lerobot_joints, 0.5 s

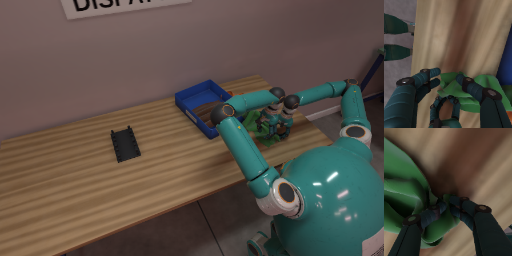R joints 97 80 -72 132 93 -83 -132, 381 -210 17, 0 0 -100, -89 -45 0, 5, tips 0 -11 145, 12 11 147, -12 11 147. L joints 134 35 -84 103 -68 81 96, 379 -63 121, 0 0 -100, 100 2 0, 29, tips 0 24 145, 12 -22 147, -12 -22 147. Torso joints 410. Base. Camera -80 674 977, 57 -39 -72, -55 -84 1
{"right_j1.pos": 97.3, "right_j2.pos": 79.9, "right_j3.pos": -71.6, "right_j4.pos": 132.2, "right_j5.pos": 92.8, "right_j6.pos": -82.9, "right_j7.pos": -131.6, "right_grip.pos": 4, "right_thumb_x.pos": 0.0, "right_thumb_y.pos": -11.4, "right_thumb_z.pos": 145.2, "right_index_x.pos": 11.5, "right_index_y.pos": 11.0, "right_index_z.pos": 146.6, "right_middle_x.pos": -11.5, "right_middle_y.pos": 11.0, "right_middle_z.pos": 146.6, "left_j1.pos": 134.2, "left_j2.pos": 34.9, "left_j3.pos": -84.3, "left_j4.pos": 102.8, "left_j5.pos": -67.7, "left_j6.pos": 81.2, "left_j7.pos": 95.6, "left_grip.pos": 23, "left_thumb_x.pos": 0.0, "left_thumb_y.pos": 23.6, "left_thumb_z.pos": 145.3, "left_index_x.pos": 11.5, "left_index_y.pos": -21.9, "left_index_z.pos": 146.5, "left_middle_x.pos": -11.5, "left_middle_y.pos": -22.4, "left_middle_z.pos": 147.1, "t1.pos": 410.4, "forward.pos": 0.0, "left.pos": 0.0, "turn_left.pos": 0.0}

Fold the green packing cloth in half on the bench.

{"right_j1.pos": 97.2, "right_j2.pos": 79.3, "right_j3.pos": -71.8, "right_j4.pos": 131.3, "right_j5.pos": 92.5, "right_j6.pos": -82.9, "right_j7.pos": -131.9, "right_grip.pos": 0, "right_thumb_x.pos": 0.0, "right_thumb_y.pos": -8.0, "right_thumb_z.pos": 145.5, "right_index_x.pos": 11.5, "right_index_y.pos": 2.2, "right_index_z.pos": 146.9, "right_middle_x.pos": -11.5, "right_middle_y.pos": 3.3, "right_middle_z.pos": 146.7, "left_j1.pos": 134.2, "left_j2.pos": 34.9, "left_j3.pos": -84.3, "left_j4.pos": 102.6, "left_j5.pos": -67.7, "left_j6.pos": 81.3, "left_j7.pos": 95.5, "left_grip.pos": 23, "left_thumb_x.pos": 0.0, "left_thumb_y.pos": 23.6, "left_thumb_z.pos": 145.3, "left_index_x.pos": 11.5, "left_index_y.pos": -22.1, "left_index_z.pos": 146.5, "left_middle_x.pos": -11.5, "left_middle_y.pos": -22.2, "left_middle_z.pos": 147.0, "t1.pos": 410.1, "forward.pos": 0.0, "left.pos": 0.1, "turn_left.pos": 0.0}
